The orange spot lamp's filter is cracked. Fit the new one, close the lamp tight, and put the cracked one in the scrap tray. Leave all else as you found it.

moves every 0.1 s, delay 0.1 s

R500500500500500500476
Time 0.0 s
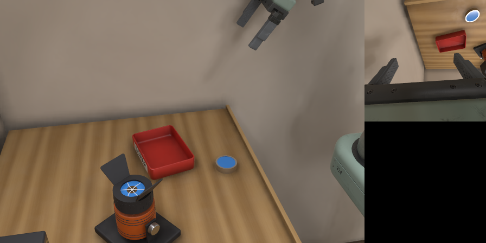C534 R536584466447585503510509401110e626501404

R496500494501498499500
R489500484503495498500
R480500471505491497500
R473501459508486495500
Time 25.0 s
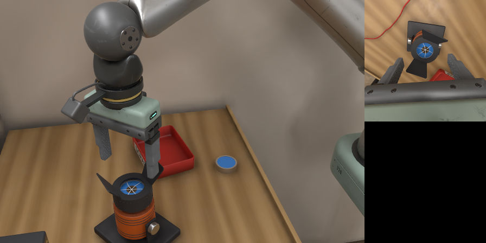C534 R475604373500600500419500558086e544532430

R499500500500554500500
R500500499500554500500e507491489
R500500500500553500500
R500500501500553500500
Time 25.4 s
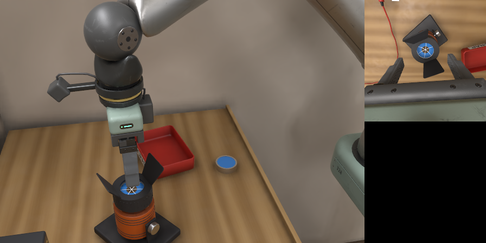C534 R475604373500600500487500599086e547528425

R501499500500554500500
R500500500500554500500e506494490
R500500500500553500500
R500500500500553500500
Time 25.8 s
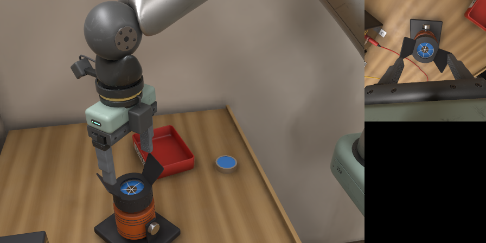C534 R475604373500600500564500577086e550525420

R500499499500553500500
R500500500500553500500e505496490
R500500501500554500500
R500500500500554500500
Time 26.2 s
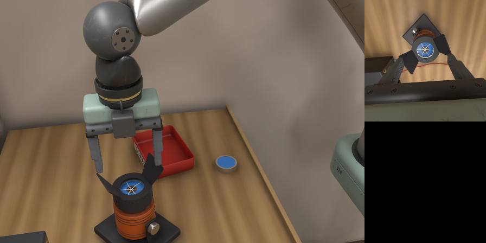C534 R475604373500600500600500507086e552522414

R500503499500551500500
R500516500500540500500
R500529501500527500500e494505496
R499534500501514500500e491508499
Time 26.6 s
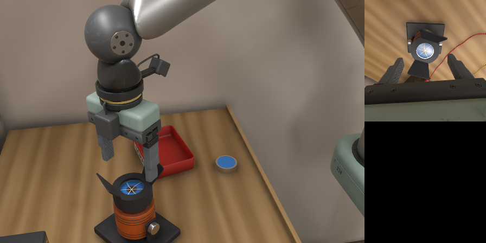C534 R475607373500600499578499438086e553521409

R500531500
R500522499
R500513500
hold
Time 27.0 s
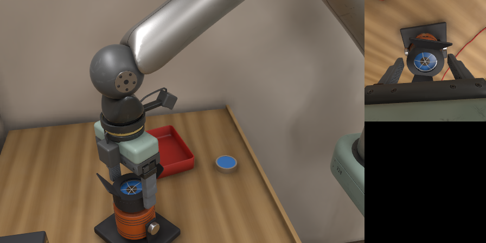C534 R475620373500600500570500428086e550525408

R500501500
hold
hold
R500500500500500500460
R500500500500500500460
